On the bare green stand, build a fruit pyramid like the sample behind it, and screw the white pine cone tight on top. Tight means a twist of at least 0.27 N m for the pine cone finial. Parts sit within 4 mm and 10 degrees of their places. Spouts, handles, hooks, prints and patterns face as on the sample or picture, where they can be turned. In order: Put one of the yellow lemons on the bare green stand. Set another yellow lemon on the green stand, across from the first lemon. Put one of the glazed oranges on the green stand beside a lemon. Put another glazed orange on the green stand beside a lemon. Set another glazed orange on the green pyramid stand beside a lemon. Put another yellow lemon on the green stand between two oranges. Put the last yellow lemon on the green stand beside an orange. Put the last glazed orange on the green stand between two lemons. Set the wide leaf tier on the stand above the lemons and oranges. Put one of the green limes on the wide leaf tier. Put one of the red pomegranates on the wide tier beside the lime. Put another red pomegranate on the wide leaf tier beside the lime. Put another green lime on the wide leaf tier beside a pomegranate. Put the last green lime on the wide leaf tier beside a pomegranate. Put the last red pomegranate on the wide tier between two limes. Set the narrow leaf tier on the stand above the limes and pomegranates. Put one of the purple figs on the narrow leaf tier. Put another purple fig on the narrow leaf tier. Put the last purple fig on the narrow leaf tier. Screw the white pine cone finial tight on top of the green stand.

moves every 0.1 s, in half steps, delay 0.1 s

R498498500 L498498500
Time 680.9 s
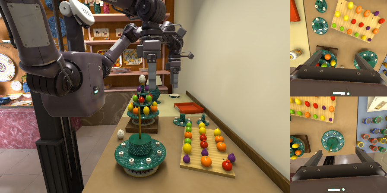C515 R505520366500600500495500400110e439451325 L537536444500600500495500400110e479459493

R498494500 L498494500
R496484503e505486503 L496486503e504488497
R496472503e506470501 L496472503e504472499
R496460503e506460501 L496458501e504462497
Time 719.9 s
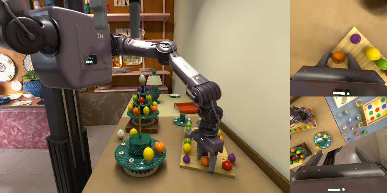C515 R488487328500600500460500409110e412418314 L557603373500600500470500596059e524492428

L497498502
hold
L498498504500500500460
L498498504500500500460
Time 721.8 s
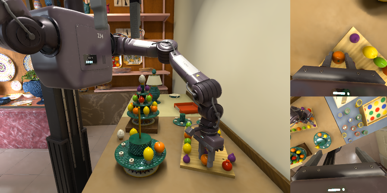C515 R488487328500600500460500409110e412418314 L557599373500600500470500595039e525491429

L461412475498494501500
L439418462500494500500
L423434456501494502500
L415446454501494502500e487470471
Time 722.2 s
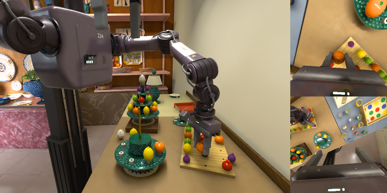C515 R488487329500600500460500409110e412418314 L547581366500600499466501594039e527480431

L410454457500494500500e483476468
L403460461500494500500
L400464470500494500500
L397468477500492500500e484482470
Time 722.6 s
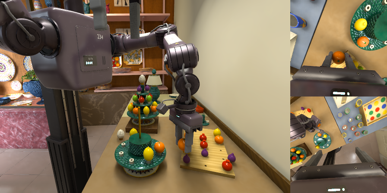C515 R488487328500600500459500409110e412419315 L527572356500600500462500592039e524475426

L393474486500494500500e483478473
L390482497500494500500e483480475
L391492510501494502500e482478478
L396502526499494503500e489488486
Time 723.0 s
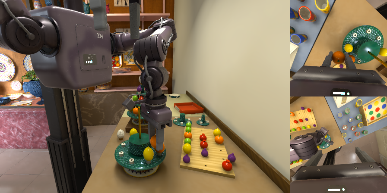C515 R487487328500600500460500409110e412418314 L503567354501600500457500590039e521471421

L406516541498494501500
L430524543500494500500
L458524535
L479514520501498502500
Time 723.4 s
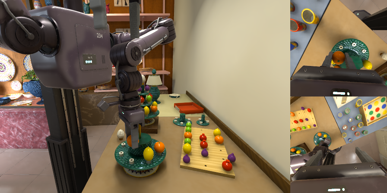C515 R487487329500600500460500409110e412418314 L485571361500600500453500588039e520471419

hold
L499498503
hold
hold
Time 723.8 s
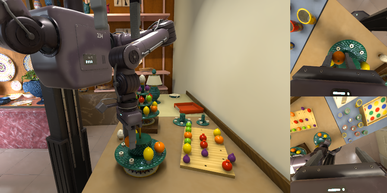C515 R488487328500600500460500409110e412418314 L484572362500600500452500588039e520472419

hold
L499518503
L499536503
L498544501
L498544501
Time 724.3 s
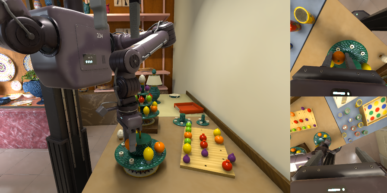C515 R488487329500600500460500409110e412418314 L484576363500600500453499588039e520475418

L501534502499500498500
L499522503
L498518504
L498516504
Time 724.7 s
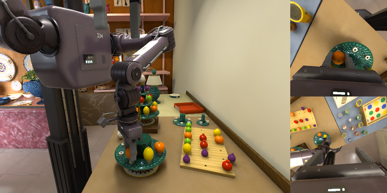C515 R488487328500600500460500409110e412418314 L484583362500600500453500588039e519480417

L499508503
L499502503
hold
hold
L499502503500500500510
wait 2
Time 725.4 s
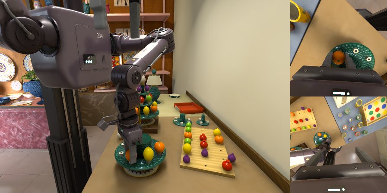C515 R488487328500600500460500409110e412418314 L484586362500600500453500588039e519481417

hold
hold
hold
hold
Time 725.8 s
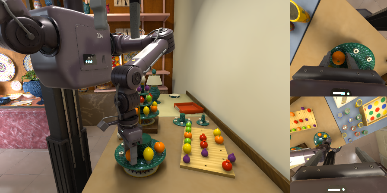C515 R488487328500600500460500409110e412418314 L484586362500600500453500588049e519481416

hold
L499474503
L499448503e509466511
L508424505e507448515
L518408506500498500500
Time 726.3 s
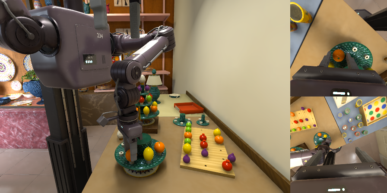C515 R488487328500600500460500409110e412418314 L484581362500600500453500588049e519478418

L534408510500496500500
L553416514500496500500e509428541
L571434524500496500500e510432550
L583452531500496500510e516456561
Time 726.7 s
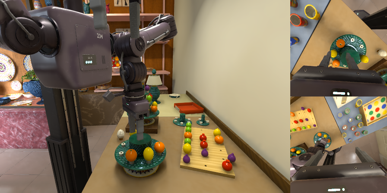C515 R488487328500600500460500409110e412418315 L492562364500600500451500587049e522464425

L588474540
L590488548500498500500
L586502555500496500500
L580514561500496500500
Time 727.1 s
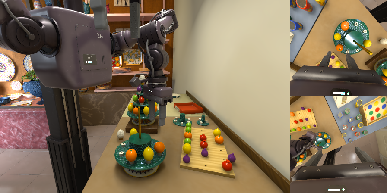C515 R488487328500600500460500409110e412418314 L511555372500600500449500586049e526457439

L574526567500496500500
L571532569500496500500e511510556
L563538572500496500500
L558542572499496498500
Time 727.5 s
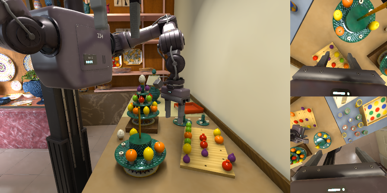C515 R488487329500600500460500409110e412418314 L529560386499600500446500584059e529459453

L553546575501496497500
L549548576502496499500
L547552577500494500500
L546554575
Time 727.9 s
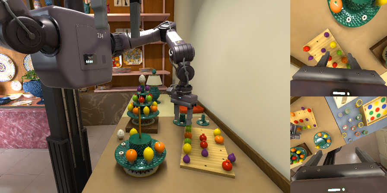C515 R488487329500600500460500409110e412418314 L541570402500600500444500583059e530464466

L542554573500496500500e499540548
L538552570500494500500e497544544
L531542558e496542535
L521530541501498497500e497528525
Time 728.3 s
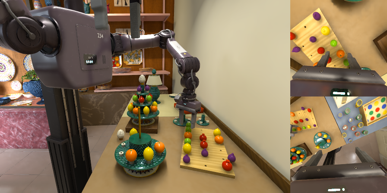C515 R488487329500600500460500409110e412418314 L551583418499600500440500580059e530472477

L508516521
L501504506
L499496498500500500500
hold
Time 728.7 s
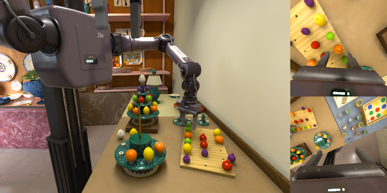C515 R488487329500600500460500409110e412418314 L554587424500600500440500580059e529476481

L497500499
L497516499
L497532499
L497550499
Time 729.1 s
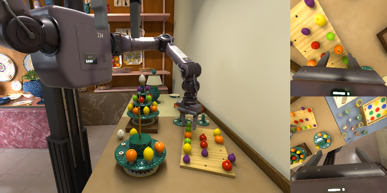C515 R488487329500600500460500409110e412418314 L554588423500600500440500580059e529477480

L496560498
L497552499
L498534501
L498516501
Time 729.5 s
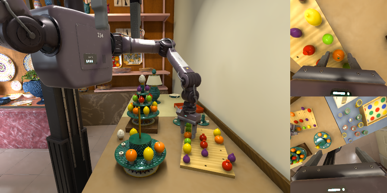C515 R488487329500600500460500409110e412418314 L554600423500600500440500580059e530483476

hold
hold
L497498499500500500460
L497498499500500500460
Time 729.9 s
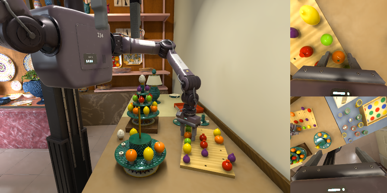C515 R488487329500600500460500409110e412418314 L554603423500600500440500580059e530485476

L498498501500500500460
hold
hold
L497498499500500500460
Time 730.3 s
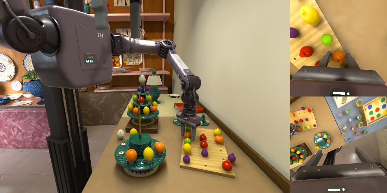C515 R488487329500600500460500409110e412418314 L554603423500600500440500580046e530485476

L497498499500500500490
L498498501500500500490
L498498501500500500490
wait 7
L497498499
L498498497
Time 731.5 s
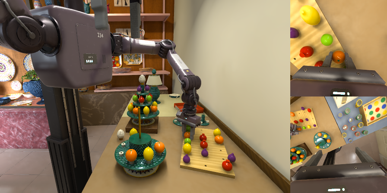C515 R488487329500600500460500409110e412418314 L554602423500600500440500580038e530485476

hold
hold
hold
L497474499
L496444498
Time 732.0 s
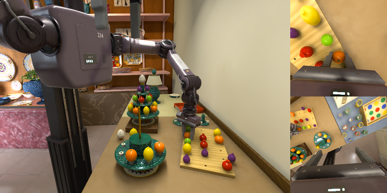C515 R488487329500600500460500409110e412418314 L554602423500600500440500580038e530485475

Re507502500 L490418499499502498500e495452522
L479402501500506500500
L467396499501508502500
L454400498501508502500
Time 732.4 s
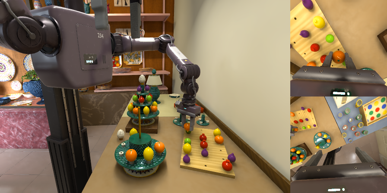C515 R488487329500600500460500409110e412418314 L552586423501600499441501581038e529476481

L440412494500508500500
L428420490500508500500e487462517
L420428484501508502500
L413438476501508502500
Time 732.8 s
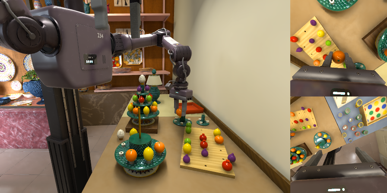C515 R488487329500600500460500409110e412418314 L540566421501600499446501584038e525467488

L408448472501508502500
L405454467500508500500e502462466
L404462463500508500500e503450447
L402470459501508502500e505460436
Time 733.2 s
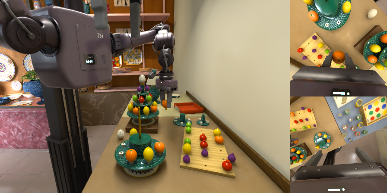C515 R488487329500600500460500409110e412418314 L520554415501600499452501588038e525460484

L401478453501508502500
L403486449500508500500
L405498445498508501500
L410512445499508503500
